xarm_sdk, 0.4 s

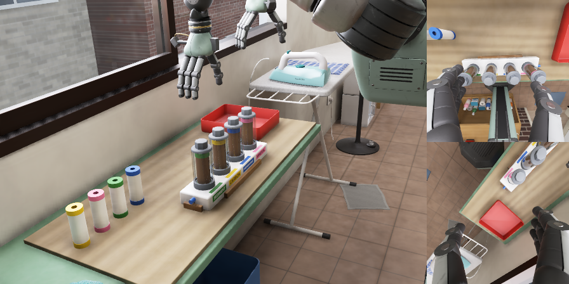R 490 -257 1183, 0 0 -100, 69 73 1, 122, tips 0 -71 145, 23 69 147, 0 69 147, -23 69 147. L 546 9 1106, 0 0 -100, -12 -99 0, 122, tips 0 71 145, 23 -69 147, 0 -69 147, -23 -69 147. Base. Camera -43 979 1424, 47 -79 -39, -87 -49 -6
right.set_servo_cartesian([489.5, -257.4, 1183.2, 179.7, 0.0, 136.6])
right.set_gripper_position(825)
right.move_thumb(0.0, -71.1, 145.5)
right.move_index(23.0, 68.9, 147.1)
right.move_middle(0.0, 68.9, 147.1)
right.move_ring(-23.0, 68.9, 147.1)
left.set_servo_cartesian([546.2, 9.5, 1105.9, -179.8, -0.1, -6.9])
left.set_gripper_position(823)
left.move_thumb(0.0, 71.0, 145.3)
left.move_index(23.0, -68.8, 146.9)
left.move_middle(0.0, -68.8, 146.9)
left.move_ring(-23.0, -68.8, 146.9)
base.move(0.0, 0.0, 0.0)

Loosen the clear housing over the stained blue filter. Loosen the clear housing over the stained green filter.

right.set_servo_cartesian([489.2, -169.1, 1125.9, 179.7, 0.0, 136.6])
right.set_gripper_position(632)
right.move_thumb(0.0, -57.8, 144.6)
right.move_index(23.0, 51.6, 146.1)
right.move_middle(0.0, 51.6, 146.1)
right.move_ring(-23.0, 51.6, 146.1)
left.set_servo_cartesian([505.7, 94.5, 1061.4, -179.8, -0.1, -31.0])
left.set_gripper_position(633)
left.move_thumb(0.0, 58.0, 145.4)
left.move_index(23.0, -52.2, 146.9)
left.move_middle(0.0, -52.2, 146.9)
left.move_ring(-23.0, -52.2, 146.9)
base.move(0.0, -0.1, 0.0)
